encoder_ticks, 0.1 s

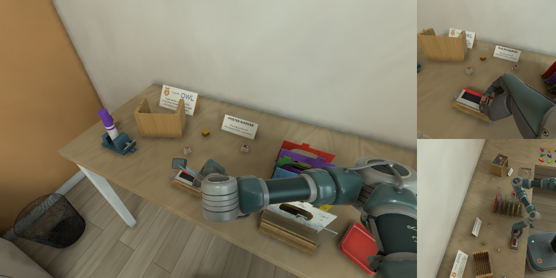R joints 71 31 -93 132 -158 90 -48, 443 55 848, 19 47 -86, 93 -37 0, 6, tips 16 33 124, 16 63 125, 6 45 63, -10 43 56, -22 42 51. Torso joints 610. Base. Camera 134 2 1335, 71 4 -70, 6 -100 0
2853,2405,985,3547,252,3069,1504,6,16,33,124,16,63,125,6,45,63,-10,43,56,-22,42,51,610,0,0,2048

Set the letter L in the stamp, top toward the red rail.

2855,2372,989,3518,258,3074,1504,0,16,42,122,17,52,122,6,45,63,-10,43,56,-22,42,50,610,0,0,2048
